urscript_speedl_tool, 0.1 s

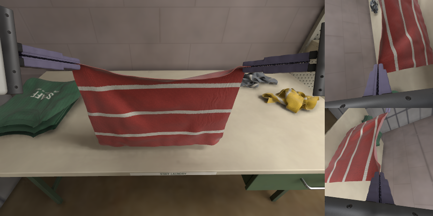R 211 170 358, -72 37 59, -1 -85 53, 2. L -211 158 349, 33 50 80, 1 85 -53, 2. Base. Head 0 40. Camera 1334, 0 64 77, 100 0 0

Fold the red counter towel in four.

speedl(in_tool([-0.077, -0.032, 0.074, 0.11, -0.07, 0.03]), a=5) # right
rq_move(248) # right
speedl(in_tool([-0.035, 0.036, 0.099, -0.07, 0.02, -0.02]), a=5) # left
rq_move(247) # left
set_base([0.000, 0.000, 0.00])
set_head([0.00, 0.00])
